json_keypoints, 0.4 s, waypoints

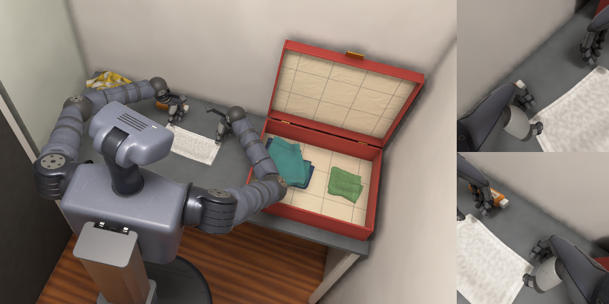R 578 -139 49, -33 23 -92, 94 4 -33, 34, tips 15 22 124, 21 71 125, 4 72 125, -12 72 121, -28 74 109. L 618 53 48, -36 -5 -93, -90 29 33, 35, tips 15 -22 124, 21 -72 125, 4 -72 125, -13 -72 121, -28 -74 109. Base. Camera -425 -290 1484, 55 6 -83, 20 -98 7
{"right": {"points": [617.6, -166.8, 158.4, 552.6, -140.1, 57.4, 604.1, -137.7, 39.7], "thumb": [15.1, 22.1, 124.4], "index": [21.0, 71.4, 125.1], "middle": [3.7, 71.6, 125.0], "ring": [-12.4, 72.3, 121.3], "little": [-27.8, 73.8, 109.0]}, "left": {"points": [661.5, 59.2, 160.1, 593.3, 61.2, 57.7, 642.7, 45.0, 39.3], "thumb": [15.0, -21.7, 124.3], "index": [20.9, -71.7, 125.5], "middle": [3.8, -71.7, 125.5], "ring": [-12.7, -71.9, 121.2], "little": [-27.5, -73.9, 109.0]}, "base": [0.0, 0.0, 0.000]}

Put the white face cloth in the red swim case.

{"right": {"points": [606.0, -137.3, 215.9, 557.8, -139.0, 102.6, 607.2, -116.1, 94.6], "thumb": [15.1, 21.7, 124.4], "index": [21.0, 71.3, 125.0], "middle": [3.8, 71.1, 125.0], "ring": [-12.3, 72.3, 121.3], "little": [-27.7, 73.8, 108.9]}, "left": {"points": [637.5, 82.8, 225.8, 591.0, 96.7, 112.5, 638.4, 67.9, 103.5], "thumb": [14.9, -21.8, 124.3], "index": [21.0, -71.8, 125.2], "middle": [3.8, -71.8, 125.3], "ring": [-12.7, -71.5, 121.4], "little": [-27.4, -74.0, 109.0]}}
